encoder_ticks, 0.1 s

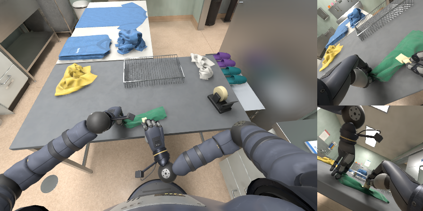R joints 43 21 -116 105 -68 -94 116, 414 30 890, 84 32 -44, 45 4 89, 0, tips 12 43 125, 19 49 125, 3 50 127, -12 47 122, -27 49 109. L joints 24 40 -51 122 14 -79 63, 458 139 855, 0 -9 -100, -100 -4 0, 0, tips 15 -37 124, 19 -54 126, 5 -49 125, -13 -47 122, -28 -49 110. Torso joints 737. Base. Head -6 54. Camera 122 -8 1438, 58 -6 -81, -10 -99 0
2543,2288,723,3247,1277,980,3366,0,12,43,125,19,49,125,3,50,127,-12,47,122,-27,49,109,2316,2504,1465,3437,2204,1144,2770,0,15,-37,124,19,-54,126,5,-49,125,-13,-47,122,-28,-49,110,737,0,0,2048,1982,2666

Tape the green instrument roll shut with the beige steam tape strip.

2543,2288,723,3247,1278,981,3367,0,17,67,116,19,36,120,4,41,122,-12,47,122,-27,50,109,2316,2504,1464,3434,2204,1146,2770,1,18,-63,113,20,-36,119,5,-44,122,-13,-47,122,-28,-49,110,736,0,0,2048,1980,2665
